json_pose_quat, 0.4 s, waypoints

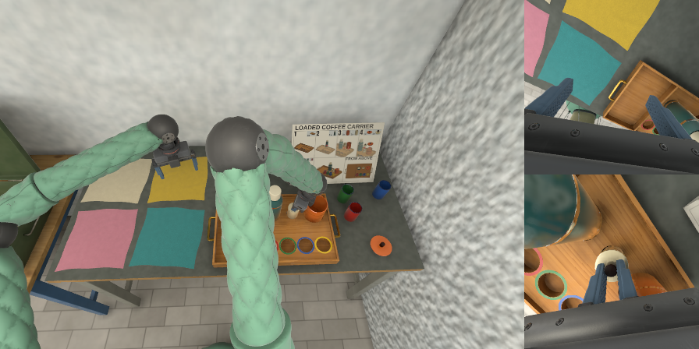R 559 -553 924, 15 15 -98, 73 -68 0, 16. L 737 -144 1126, 0 0 -100, 0 -100 0, 110. Base. Camera 120 -213 1902, 53 -22 -82, -34 -94 3
{"right": {"position": [0.559, -0.553, 0.924], "rotation": [0.041, -0.911, -0.398, -0.098], "gripper": 0.016}, "left": {"position": [0.737, -0.144, 1.126], "rotation": [0.001, -1.000, 0.000, 0.001], "gripper": 0.110}, "base": [0.000, 0.000, 0.000]}

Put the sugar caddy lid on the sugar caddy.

{"right": {"position": [0.559, -0.552, 0.922], "rotation": [0.043, -0.912, -0.397, -0.096], "gripper": 0.034}, "left": {"position": [0.738, -0.146, 1.126]}}
